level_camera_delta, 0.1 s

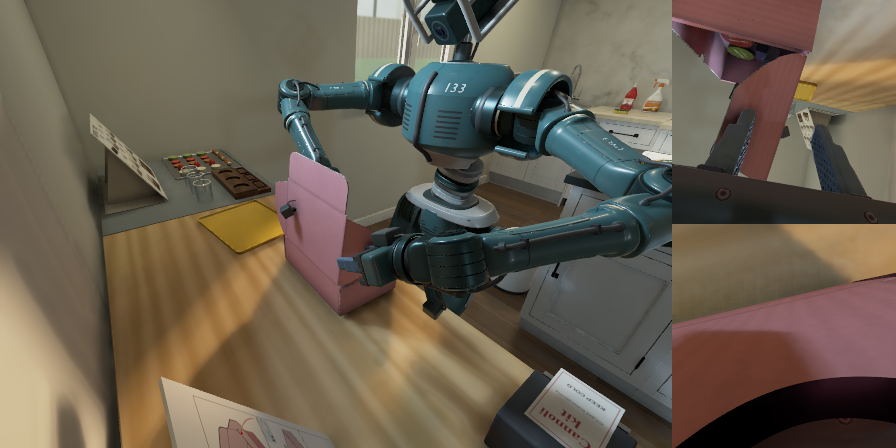R -52 459 634, -15 98 -12, -57 2 82, 49. L 42 317 444, -49 49 72, -82 1 -57, 52. Base. Camera 481, 0 49 87, 100 -1 0

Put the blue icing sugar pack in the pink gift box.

R500507500500500499494 L490494521500500499502
